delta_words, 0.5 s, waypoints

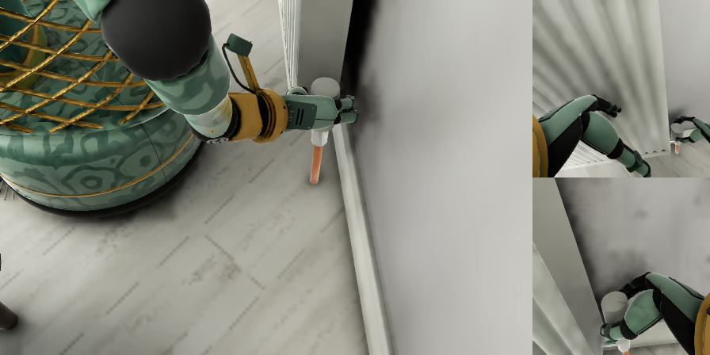R 69 528 437, 25 61 75, 95 0 -32, 50, tips 13 8 104, 18 71 106, 3 71 105. L -37 284 561, 14 93 -35, -91 -3 -42, 81, tips 13 10 103, 18 -89 104, 3 -89 105. Camera 766, -2 86 50, 100 2 0

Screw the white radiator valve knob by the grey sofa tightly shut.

R near 2 ccw 17 open 1t500500500i500500500m500500500 L right 0
